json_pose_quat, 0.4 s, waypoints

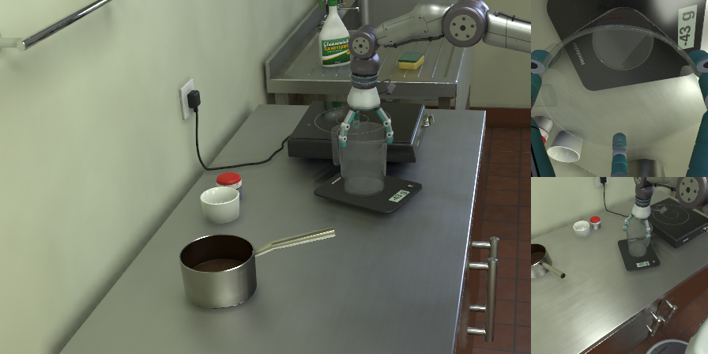R 578 -64 153, 5 -1 -100, -42 91 -3, 113, tips 0 -63 124, 55 31 123, -55 32 123. Camera 241 1720 913, 28 -86 -42, -96 -28 -8
{"arm": {"position": [0.578, -0.064, 0.153], "rotation": [0.025, -0.215, 0.976, -0.009], "gripper": 0.113, "thumb": [0.000, -0.063, 0.124], "index": [0.055, 0.031, 0.123], "middle": [-0.055, 0.032, 0.123]}}

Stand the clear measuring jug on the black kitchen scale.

{"arm": {"position": [0.579, -0.065, 0.153], "rotation": [0.025, -0.215, 0.976, -0.010], "gripper": 0.114, "thumb": [0.000, -0.066, 0.123], "index": [0.057, 0.033, 0.123], "middle": [-0.057, 0.033, 0.123]}}
